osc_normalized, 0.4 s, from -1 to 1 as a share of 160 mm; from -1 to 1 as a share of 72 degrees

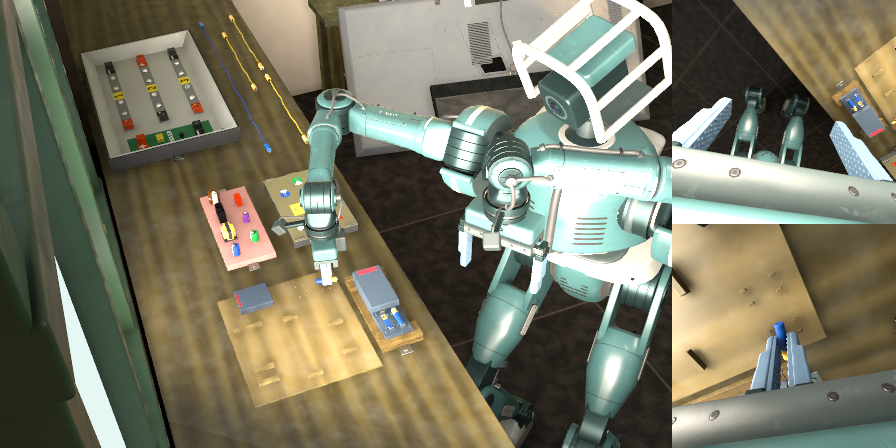R 342 -394 24, 0 0 -100, -75 -66 0, 9. L 416 18 302, 0 0 -100, 0 -100 0, 110. Base. Camera 1337 416 1241, -60 -47 -64, -57 82 -6

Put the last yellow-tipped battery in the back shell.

[0.057, 0.223, 0.236, 0.001, -0.001, 0.299, 1.00, 0.000, 0.000, 0.000, 0.000, 0.000, 0.000, -1.00, 0.000, 0.000, 0.000]
